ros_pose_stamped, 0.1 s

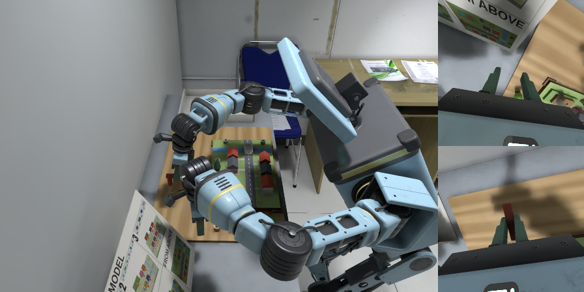R 666 -39 112, 21 1 -98, 4 -100 0, 15. L 568 192 122, 0 0 -100, 18 -98 0, 43. Base. Camera 481 906 952, 3 -80 -60, -100 -3 -1
right_pose: {position: {x: 0.6660, y: -0.0385, z: 0.1120}, orientation: {x: -0.994, y: -0.020, z: -0.107, w: 0.004}}
right_gripper: {position: 0.0151}
left_pose: {position: {x: 0.5678, y: 0.1923, z: 0.1219}, orientation: {x: 0.996, y: 0.088, z: 0.001, w: 0.000}}
left_gripper: {position: 0.0435}
base: {forward: 0.0000, left: 0.0000, turn_left: 0.000}

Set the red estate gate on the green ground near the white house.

right_pose: {position: {x: 0.6308, y: -0.0321, z: 0.1600}, orientation: {x: -0.994, y: -0.016, z: -0.104, w: 0.000}}
right_gripper: {position: 0.0102}
left_pose: {position: {x: 0.5677, y: 0.1923, z: 0.1219}, orientation: {x: 0.996, y: 0.088, z: 0.001, w: 0.000}}
base: {forward: -0.0001, left: -0.0002, turn_left: 0.000}
